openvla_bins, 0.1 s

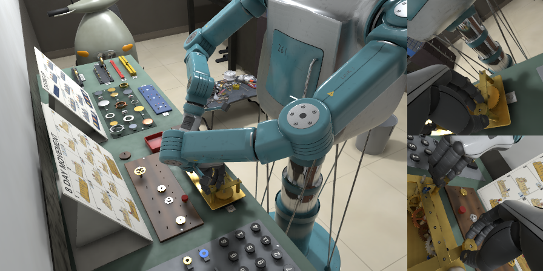R -40 69 988, 4 80 60, -49 54 -69, 17, tips 16 30 124, 24 62 125, 6 63 125. L 22 142 883, 4 81 58, -62 48 -62, 16, tips 14 -31 124, 24 -63 125, 6 -62 125. Base. Camera 717, -4 -81 -59

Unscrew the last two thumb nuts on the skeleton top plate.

129 128 128 127 101 106 5 128 129 128 128 128 128 128 128 128 127 128 128 127 98 108 4 128 128 128 128 128 128 128 128 128 128 128 128
